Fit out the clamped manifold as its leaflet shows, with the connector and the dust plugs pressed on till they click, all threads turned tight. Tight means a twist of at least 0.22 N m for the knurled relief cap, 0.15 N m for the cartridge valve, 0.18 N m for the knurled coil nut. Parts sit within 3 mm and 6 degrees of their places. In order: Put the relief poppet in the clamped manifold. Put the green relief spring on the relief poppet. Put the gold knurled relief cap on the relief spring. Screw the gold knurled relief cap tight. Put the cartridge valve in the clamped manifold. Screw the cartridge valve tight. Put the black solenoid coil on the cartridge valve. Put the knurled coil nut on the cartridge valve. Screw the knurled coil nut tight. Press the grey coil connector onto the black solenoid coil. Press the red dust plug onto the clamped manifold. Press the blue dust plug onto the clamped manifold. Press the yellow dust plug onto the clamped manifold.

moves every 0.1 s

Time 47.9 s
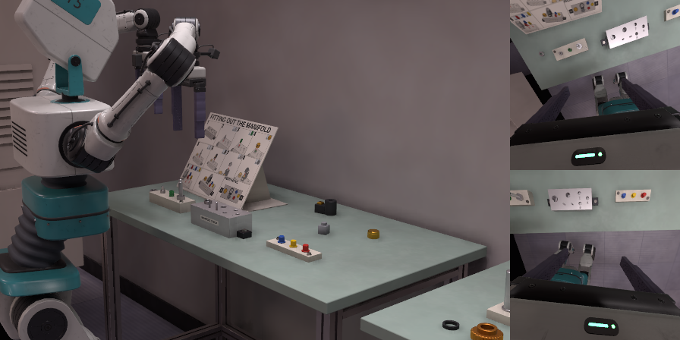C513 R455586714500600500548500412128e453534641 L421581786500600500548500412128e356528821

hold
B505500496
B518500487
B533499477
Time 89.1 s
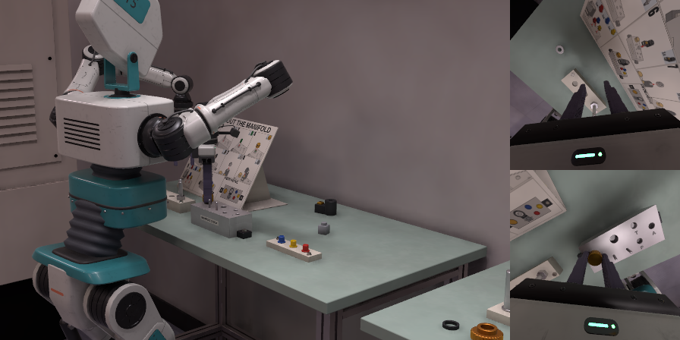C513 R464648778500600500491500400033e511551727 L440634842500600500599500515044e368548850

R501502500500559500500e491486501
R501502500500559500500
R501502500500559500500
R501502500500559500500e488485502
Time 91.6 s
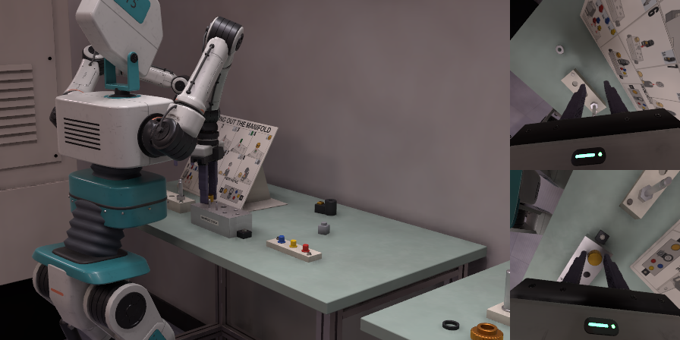C513 R464648778500600500543500590043e479523732 L440634842500600500599500515044e368548850

R499500500500486500500
R500500500500463500500
R500500500500447500500
R500500500500443500500
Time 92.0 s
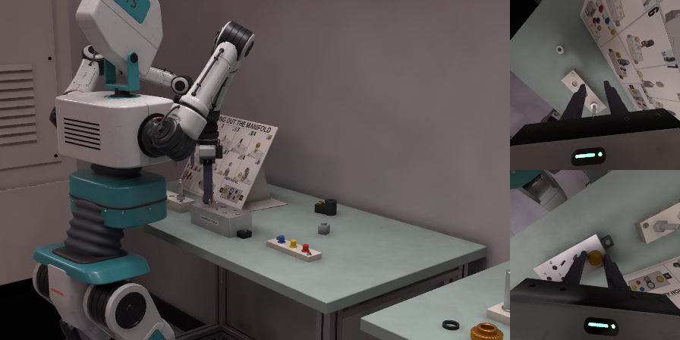C513 R464648778500600500486500599043e486527731 L440634842500600500599500515044e368547850

R500500500500442500500
R500500501500442500500
R500500501500443500500
R500500500500443500500
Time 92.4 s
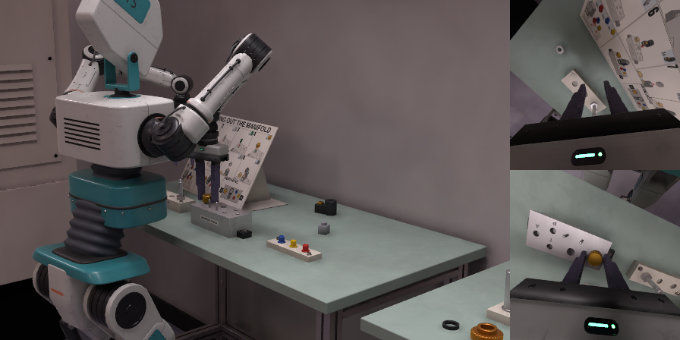C513 R464648778500600500415500553043e497535729 L440634842500600500599500515044e368547850

R500501500500442500500e517516497
R500501500500442500500
R500500500500442500500
R500500500500442500500e514516498
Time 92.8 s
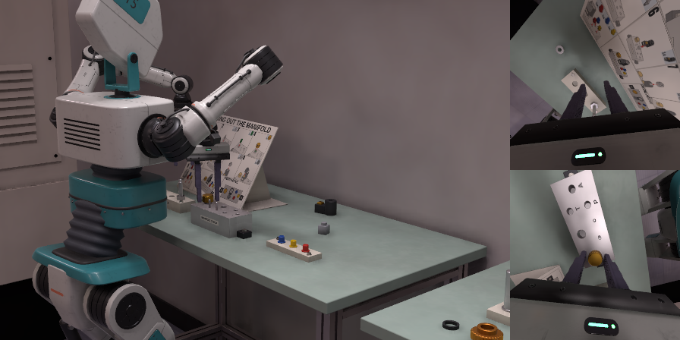C513 R464648778500600500405500469043e504542728 L440634842500600500599500515044e368548850

R500500500500442500500
R500500500500442500500e511514499
R500500500500442501500
R500500500499442500500e508513500
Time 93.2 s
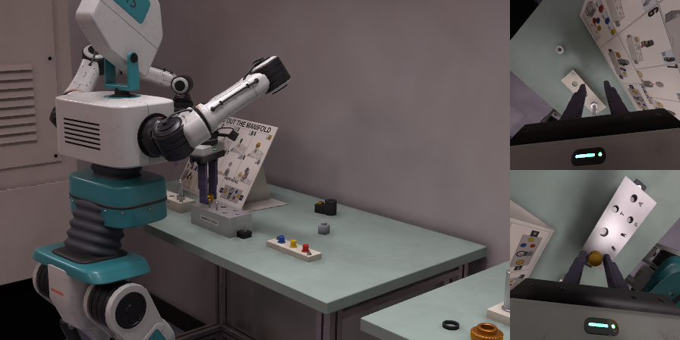C513 R464648778500600500463500407043e510549727 L440634842500600500599500515044e368547850

R500501500500443500500
R500500500500442500500e507512499
R500500499500442500500
R500500500500442500500e505510500
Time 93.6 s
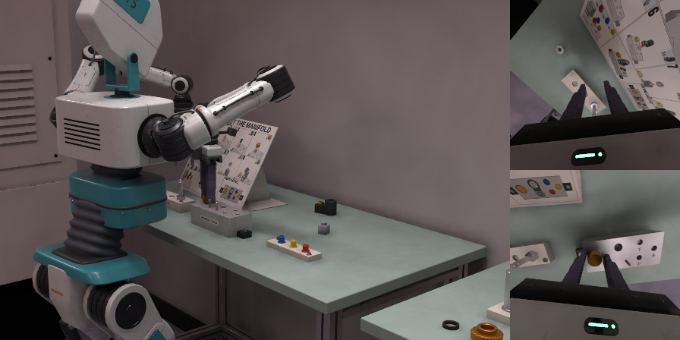C513 R464648778500600500548500412043e513554727 L440634842500600500599500515044e368548850

R500500500500442500500
R500500500500442500500
R500500500500442500500e503509501
R500501500500442500500
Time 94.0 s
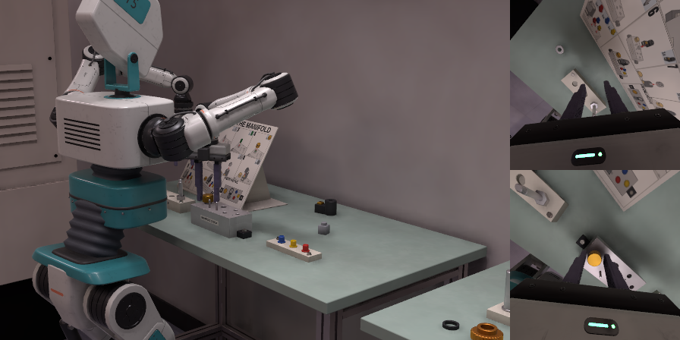C513 R464648778500600500598500480043e515559727 L440634842500600500599500515044e368548850

R500500500500455499460
R500500500500479499460
R500500500500495500460
hold
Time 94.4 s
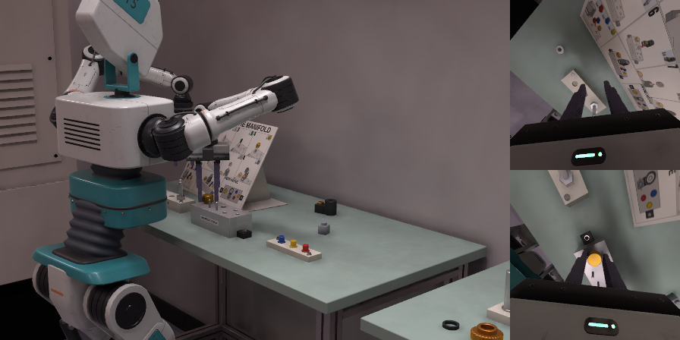C513 R464648778500600500599500510033e516561727 L440634842500600500599500515044e368548850

R500500500500500500463
L500500500
R501500500500513500500
R501500500500537500500e496492501
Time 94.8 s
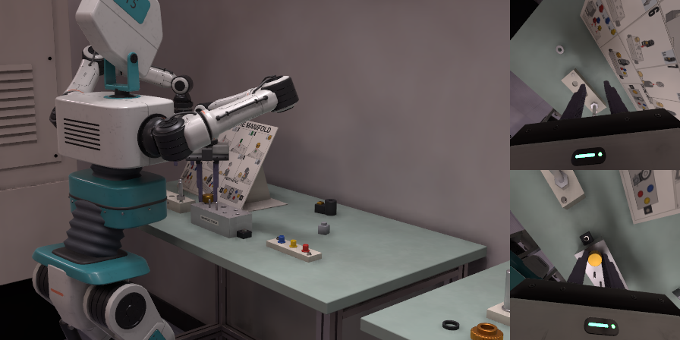C513 R464648778500600500600500495033e516561727 L440634842500600500599500515044e368548850

R501500500500553500500
R501500500500558500500
R501500500499559500500e494488501
R501500500500560500500
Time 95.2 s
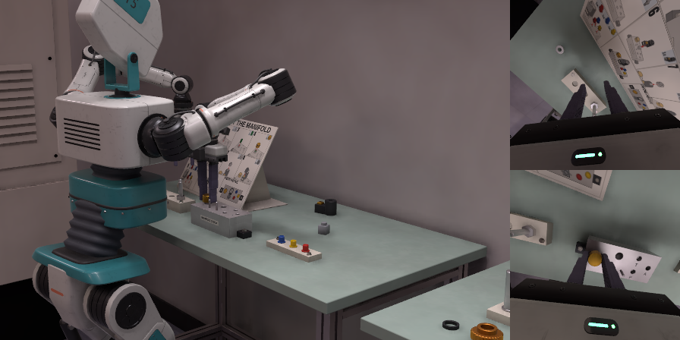C513 R464648778500600500561500421033e514557727 L440634842500600500599500515044e368548850

R501500500500560500500
R501500500500559500500e493487501
R501500500500559499500
R501500500500559499500
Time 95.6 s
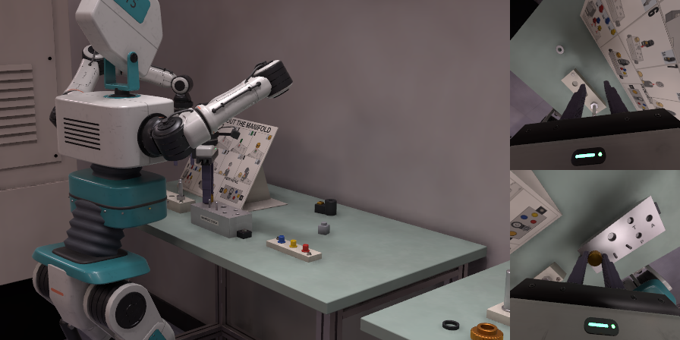C513 R464649778500600500478500402033e511551727 L440634842500600500599500515044e368547850

R501500500500559500500e490486501
R501500500500559500500
R501500500500559500500
R501500500500559500500e487483501
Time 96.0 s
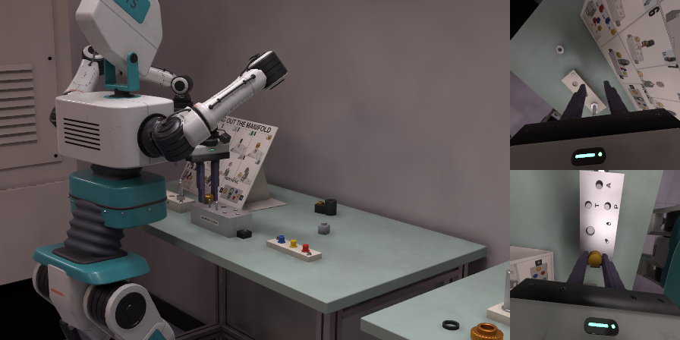C513 R464649778500600500411500454033e508546728 L440634842500600500599500515044e368548850

R501500500499559500500
R501500500499560499500
R501500501500560499500
R501500501500559499500e481481503
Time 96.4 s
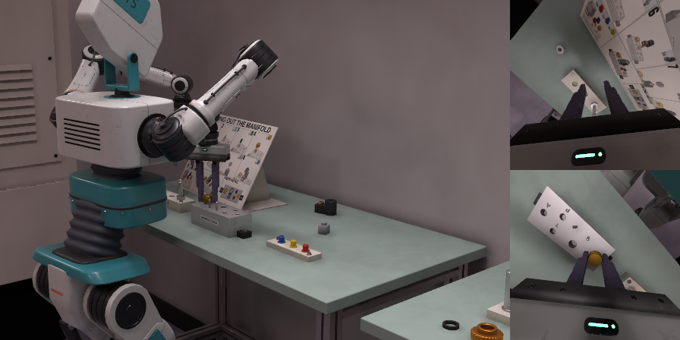C513 R464649778500600500409500541033e501539729 L440634842500600500599500515044e368548850

R501500501500558499500
R501500500500559499500
R501500500500559499500e473480504
R501500500500559499500
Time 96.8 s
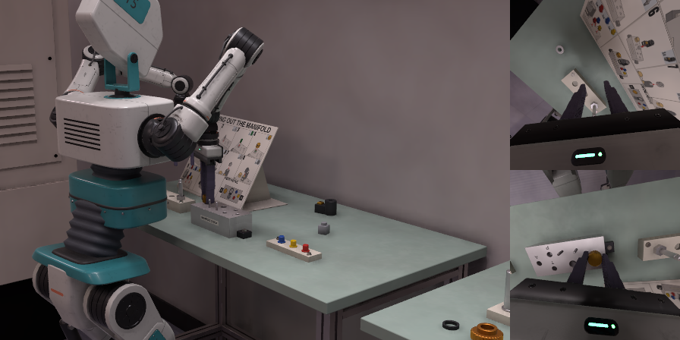C513 R464649778499600500473500596033e492531730 L440634842500600500599500515044e368548850

R501500500500558499500
R501500500500558499500
R501500500499559499500
R501500500499559499500
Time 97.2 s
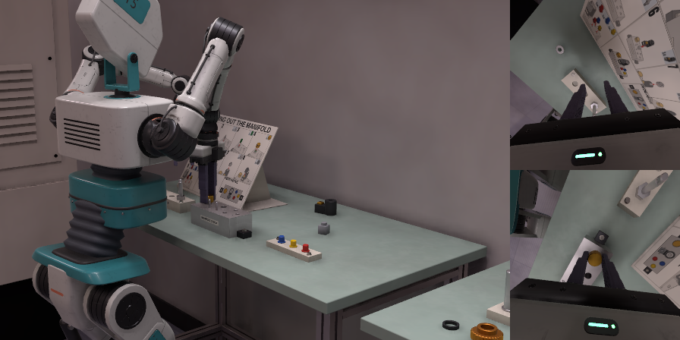C513 R464649778500600500558500582033e480524732 L440634842500600500599500515044e368548850

R501500500500545499500
R501500500500522499500
hold
hold
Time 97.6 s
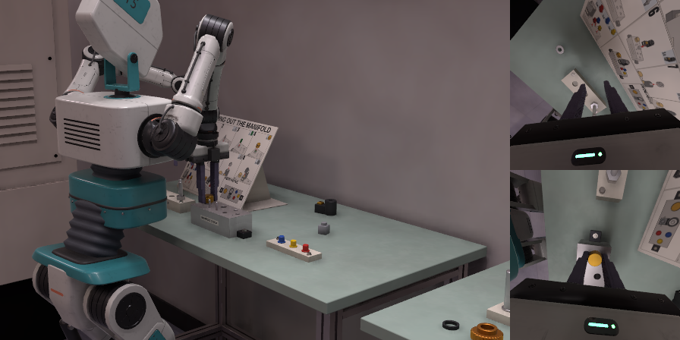C513 R464649778500600500580500560033e473521733 L440634842500600500599500515044e368548850

R501500500500499500510
hold
hold
hold
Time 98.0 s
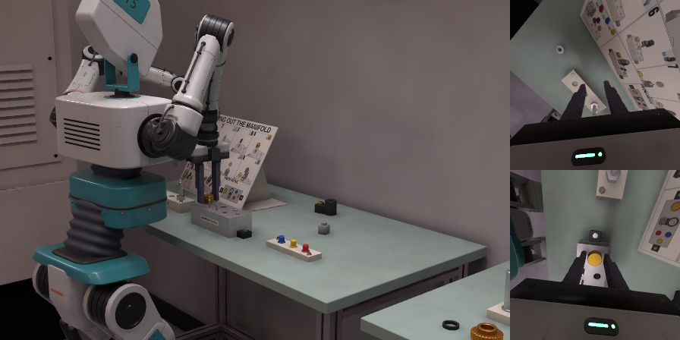C513 R464649778500600500579500561043e473521733 L440634842500600500599500515044e368548850

hold
hold
R500500500500496500500
R500500500500476500500
R500500500500455500500
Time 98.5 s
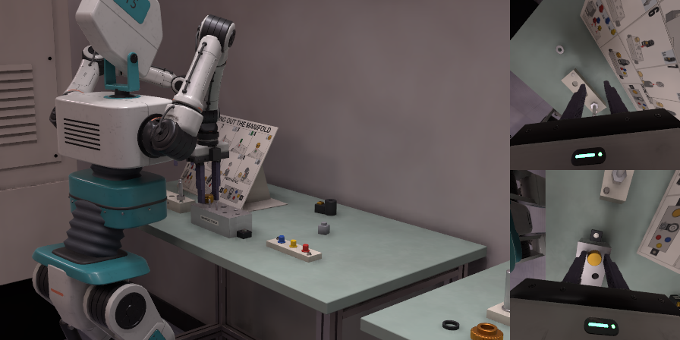C513 R464649778500600500569500572043e475522733 L440634842500600500599500515044e368548850

R500500500500445500500
R500500500500443500500
R500500500500443500500
R500500500500443500500
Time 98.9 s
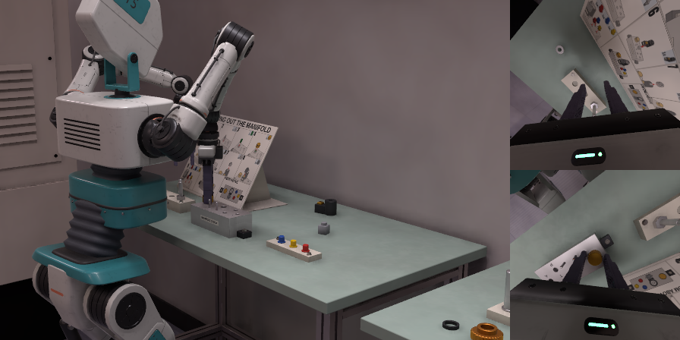C513 R464649778500600500492500600043e488528731 L440634842500600500599500515044e368548850

R500501500500443500500
R500501500500443500500
R500500500500443500500
R500500500500443500500
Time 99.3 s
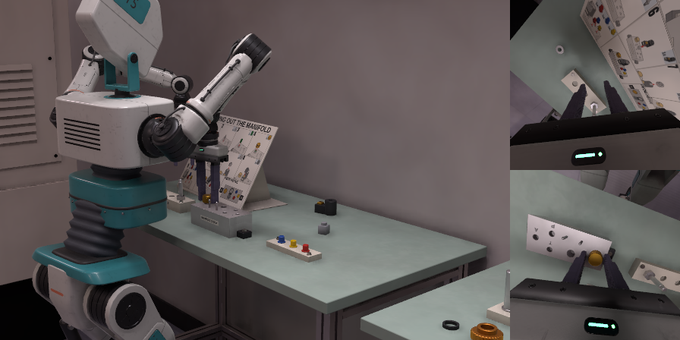C513 R464649778500600500419500558043e498536729 L440634842500600500599500515044e368548850

R499500500500444500500
R499500500500444500500
R500500500500443501500e513515498
R500500500500443501500
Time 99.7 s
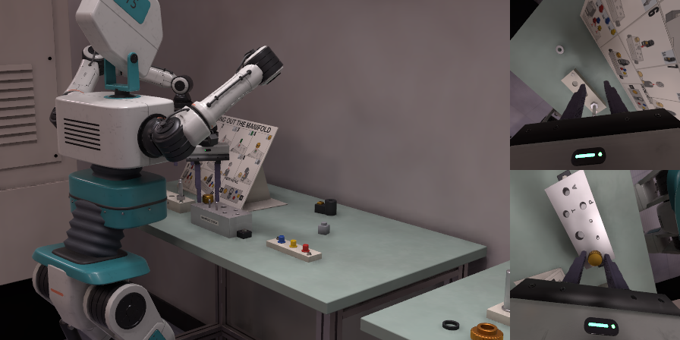C513 R464649778500600500403500477043e505543728 L440634842500600500599500515044e368548850

R500500500500443500500
R500501500500443500500
R500500500500443500500e508513499
R500500500500443500500
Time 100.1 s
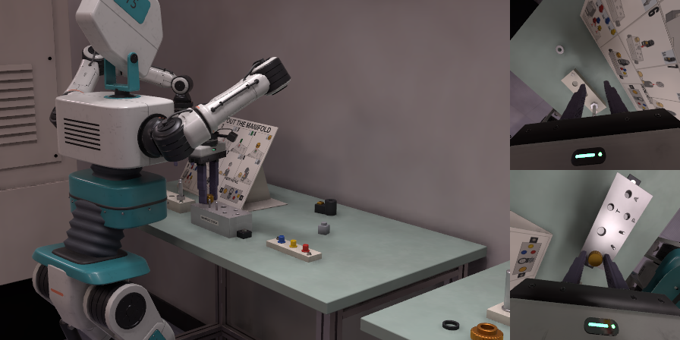C513 R464649778500600500454500411043e510550728 L440634842500600500599500515044e368548850

R500500500500443500500e507511500
R500500500500443500500
R500500500500443500500
R500501499499443500500e505511500
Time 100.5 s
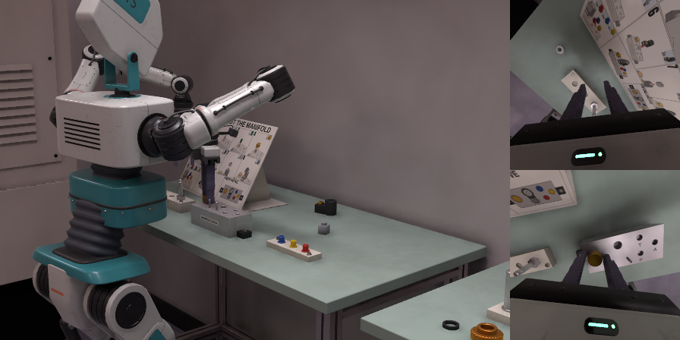C513 R464649778500600500538500407043e513555727 L440634842500600500599500515044e368547850

R500500500500443500500
R500500500500443500500e504509500
R500500500500443500500
R500500500500447500460
